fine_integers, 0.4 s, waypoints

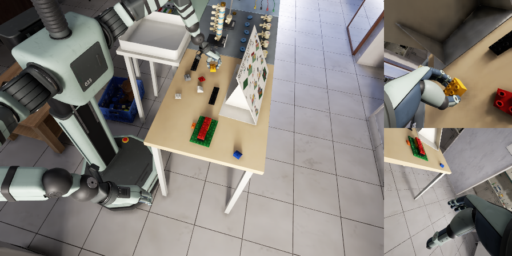R 453 -290 152, 0 -1 -100, 82 57 0, 81, tips 13 -10 103, 18 89 104, 3 90 105, -11 90 102. L 404 569 43, 0 1 -100, -90 -44 0, 26, tips 13 -19 104, 20 -58 105, 5 -58 105, -8 -34 51. Base. Camera 708 -436 908, -22 53 -82, 91 42 3
45250,-28978,15208,14526,27837,-91,8060,1253,-1035,10329,1775,8899,10427,331,8963,10528,-1055,8990,10218,40399,56882,4251,-26647,16562,87,2629,1286,-1891,10438,2013,-5780,10502,491,-5782,10497,-828,-3403,5129,0,0,0

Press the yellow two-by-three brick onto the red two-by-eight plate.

45294,-29044,15168,14532,27851,-66,8060,1251,-1032,10330,1776,8896,10428,329,8961,10529,-1056,8988,10219,43204,47543,5691,-25891,17721,116,1135,1423,-3870,9918,1898,-4746,10239,455,-4749,10144,-828,-3403,4929,1,-5,3
